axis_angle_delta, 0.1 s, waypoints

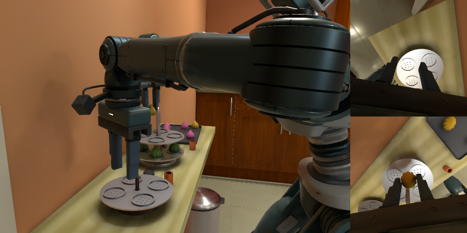R 487 -36 1023, -2 0 -100, -50 -87 1, 33. L 401 357 984, 2 -1 -100, 83 -56 2, 46. Base. Camera 188 800 1188, 24 -95 -21, -97 -25 1

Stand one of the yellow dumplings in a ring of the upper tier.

right position: 1.1 3.5 0.2; rotation: 0.65 -0.70 0.30 0.4; gripper: 3.2
left position: 0.1 -0.1 0.1
base: 0.0 0.0 0.0
